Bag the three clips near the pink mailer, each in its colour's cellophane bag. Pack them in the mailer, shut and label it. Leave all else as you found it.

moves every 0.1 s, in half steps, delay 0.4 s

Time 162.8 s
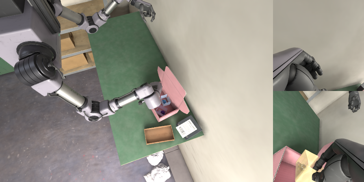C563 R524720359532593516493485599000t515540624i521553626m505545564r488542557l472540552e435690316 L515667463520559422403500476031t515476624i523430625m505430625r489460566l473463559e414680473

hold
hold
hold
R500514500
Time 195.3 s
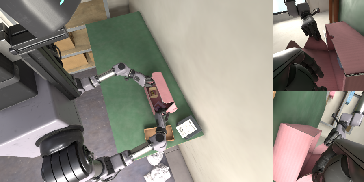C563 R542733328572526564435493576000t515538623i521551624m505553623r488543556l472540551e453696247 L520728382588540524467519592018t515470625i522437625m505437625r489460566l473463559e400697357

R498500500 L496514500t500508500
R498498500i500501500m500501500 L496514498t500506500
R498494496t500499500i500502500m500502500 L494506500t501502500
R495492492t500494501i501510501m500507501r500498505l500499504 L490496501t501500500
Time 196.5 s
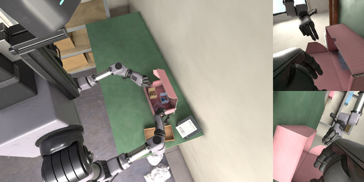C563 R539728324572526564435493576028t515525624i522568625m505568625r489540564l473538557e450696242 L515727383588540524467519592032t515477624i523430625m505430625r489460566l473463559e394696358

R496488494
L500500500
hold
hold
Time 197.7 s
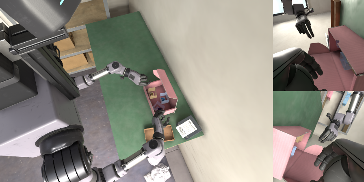C563 R537721318572526564435493576031t515524624i523570625m505570625r489540566l473538559e447695234 L512724383589540524467519592032t515477624i523430625m505430625r489460566l473463559e391696359

hold
hold
hold
hold
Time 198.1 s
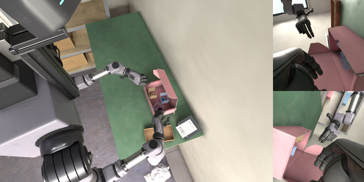C563 R537721318572526564435493576031t515524624i523570625m505570625r489540566l473538559e447695234 L512724383589540524467519592032t515477624i523430625m505430625r489460566l473463559e391696359

hold
hold
hold
hold
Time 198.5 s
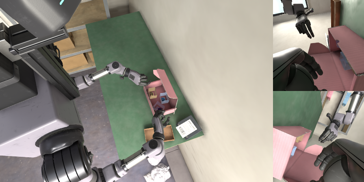C563 R537721318572526564435493576031t515524624i523570625m505570625r489540566l473538559e447695234 L512724383589540524467519592032t515477624i523430625m505430625r489460566l473463559e391696359

hold
hold
hold
hold
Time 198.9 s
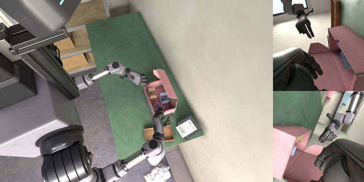C563 R537721318572526564435493576031t515524624i523570625m505570625r489540566l473538559e447695234 L512724383589540524467519592032t515477624i523430625m505430625r489460566l473463559e391696359

hold
hold
hold
hold
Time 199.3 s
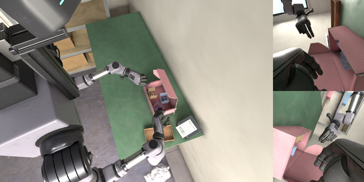C563 R537721318572526564435493576031t515524624i523570625m505570625r489540566l473538559e447695234 L512724383589540524467519592032t515477624i523430625m505430625r489460566l473463559e391696359

hold
hold
hold
hold
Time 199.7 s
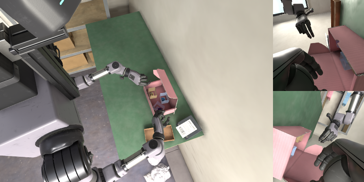C563 R537721318572526564435493576031t515524624i523570625m505570625r489540566l473538559e447695234 L512724383589540524467519592032t515477624i523430625m505430625r489460566l473463559e391696359

hold
hold
hold
hold
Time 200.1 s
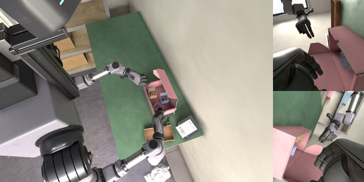C563 R537721318572526564435493576031t515524624i523570625m505570625r489540566l473538559e447695234 L512724383589540524467519592032t515477624i523430625m505430625r489460566l473463559e391696359

hold
hold
hold
hold
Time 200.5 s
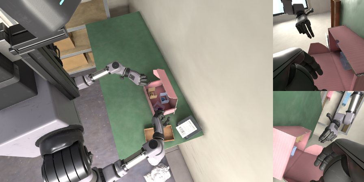C563 R537721318572526564435493576031t515524624i523570625m505570625r489540566l473538559e447695234 L512724383589540524467519592032t515477624i523430625m505430625r489460566l473463559e391696359

hold
hold
hold
hold
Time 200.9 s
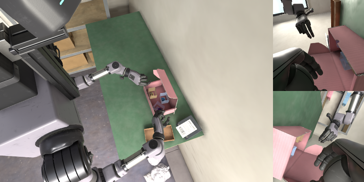C563 R537721318572526564435493576031t515524624i523570625m505570625r489540566l473538559e447695234 L512724383589540524467519592032t515477624i523430625m505430625r489460566l473463559e391696359

hold
hold
hold
hold
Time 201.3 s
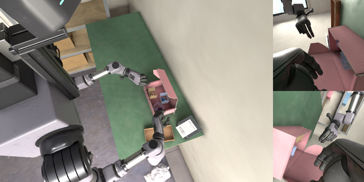C563 R537721318572526564435493576031t515524624i523570625m505570625r489540566l473538559e447695234 L512724383589540524467519592032t515477624i523430625m505430625r489460566l473463559e391696359

hold
hold
hold
hold
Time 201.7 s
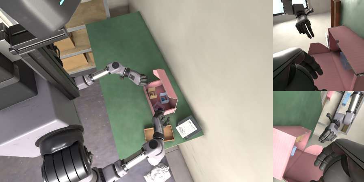C563 R537721318572526564435493576031t515524624i523570625m505570625r489540566l473538559e447695234 L512724383589540524467519592032t515477624i523430625m505430625r489460566l473463559e391696359

hold
hold
hold
hold
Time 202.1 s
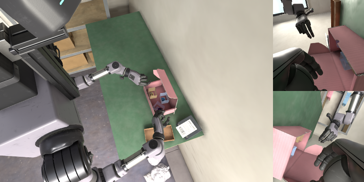C563 R537721318572526564435493576031t515524624i523570625m505570625r489540566l473538559e447695234 L512724383589540524467519592032t515477624i523430625m505430625r489460566l473463559e391696359

B500501500
B500508494
R500500500 B501521482
B503536470
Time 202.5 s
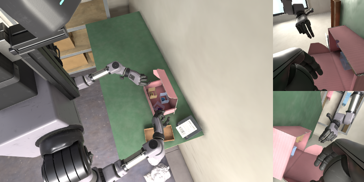C563 R537721318572526564435493576031t515524624i523570625m505570625r489540566l473538559e447695234 L512724383589540524467519592032t515477624i523430625m505430625r489460566l473463559e391696359

B504547462
B504549460
B503541465
B502527476
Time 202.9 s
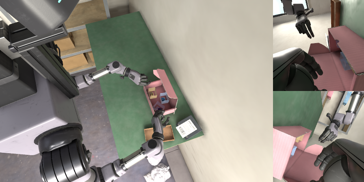C563 R536721318574526562437493577031t515524624i523570625m505570625r489540566l473538559e444695237 L512725384589540522469519593032t515477624i523430625m505430625r489460566l473463559e391696363

B501511491
hold
hold
hold
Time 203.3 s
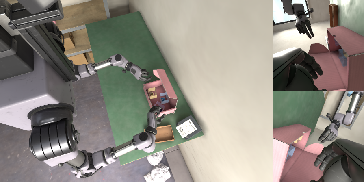C563 R530721324580526554446493584031t515524624i523570625m505570625r489540566l473538559e430695253 L514724393591540512479519596032t515477624i523430625m505430625r489460566l473463559e391696384

hold
hold
R502498498498498500500 L500498500500502500500
R513492493490492503500 L500490506506510504500
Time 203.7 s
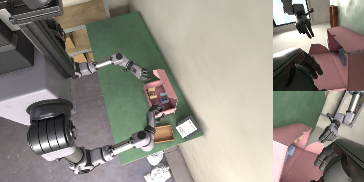C563 R530721324581526552447493585031t515524624i523570625m505570625r489540566l473538559e428695255 L515724393591540510481519596032t515477624i523430625m505430625r489460566l473463559e392696387

R527484486479484507500 L501480514513518511500
R546474477467474508500 L504468522521530518500
R554468470459468511500 L504460528525538522500
R560468470455468513500 L508460531527540522500
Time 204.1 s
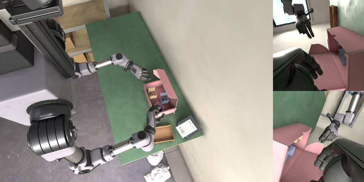C563 R530721324581526553447494584031t515524624i523570625m505570625r489540566l473538559e429695255 L515724393591540509482519596032t515477624i523430625m505430625r489460566l473463559e392696388

R558474476457470513500 L510468525527538522500
R546492495469478510500 L521490514517526515500
R533512512482486505500 L528510502507514509500
R518524523492494503500 L528520494504506504500
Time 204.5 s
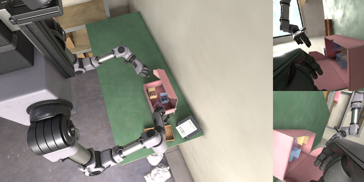C563 R538716320569543558433508573031t515524624i523570625m505570625r489540566l473538559e445694253 L515719397586550497501504600032t515477624i523430625m505430625r489460566l473463559e399695397

R514524529 L529522492
R510524525 L525522492
R510522523 L523520494
R509516519 L518514495
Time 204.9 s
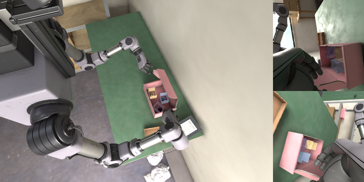C563 R548715318555561557420519557031t515524624i523570625m505570625r489540566l473538559e465690263 L519716400579560488521492597032t515477624i523430625m505430625r489460566l473463559e414693401

R505512512 L512510497
R502506506 L506504498
R500502502 L502502498
hold
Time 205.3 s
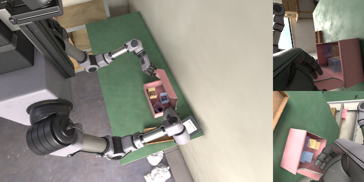C563 R550720324554562556420519557031t515524624i523570625m505570625r489540566l473538559e467690270 L524721398578561488522491597032t515477624i523430625m505430625r489460566l473463559e421692397

hold
hold
hold
hold
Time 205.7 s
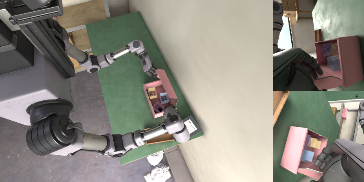C563 R551722325554562556420519557031t515524624i523570625m505570625r489540566l473538559e468690272 L526722398578561488522491597032t515477624i523430625m505430625r489460566l473463559e423692396

hold
hold
hold
hold
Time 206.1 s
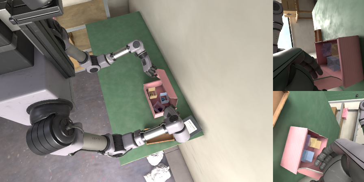C563 R551722325554562556420519557031t515524624i523570625m505570625r489540566l473538559e467690272 L526722398578561488522491597032t515477624i523430625m505430625r489460566l473463559e422692396

hold
hold
hold
hold
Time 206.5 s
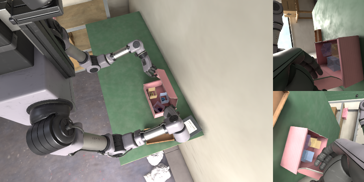C563 R551722325554562556420519557031t515524624i523570625m505570625r489540566l473538559e467690272 L526722398578561488522491597032t515477624i523430625m505430625r489460566l473463559e422692396

Rt500501500m500498500 Li500502500m500502500
Rt500505500i500496500m500495500 Lt500496500i500505500m500505500
Rm500495500 Li499505500m500505500
Rt500504500i500496500m500495500 Lt500496500i499506500m500505500
